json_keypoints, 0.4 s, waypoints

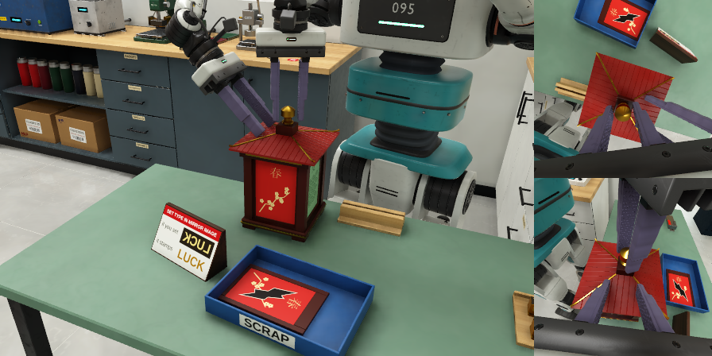R 409 -173 221, -14 69 -71, 98 20 0, 51. L 398 -120 253, 0 1 -100, 62 -79 0, 39. Base. Camera 1132 348 555, -72 -51 -46, -58 81 1
{"right": {"points": [426.6, -256.2, 305.3, 374.3, -180.4, 220.5, 444.1, -165.8, 220.5]}, "left": {"points": [397.3, -120.7, 372.6, 415.7, -142.9, 252.5, 379.5, -96.9, 252.7]}, "base": [0.0, 0.0, 0.000]}

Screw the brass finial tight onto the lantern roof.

{"right": {"points": [426.1, -255.7, 301.8, 374.2, -180.2, 216.6, 443.9, -165.6, 216.8]}, "left": {"points": [397.9, -120.8, 373.0, 406.3, -125.8, 253.0, 389.9, -114.2, 253.0]}, "base": [-0.2, 0.0, 0.000]}
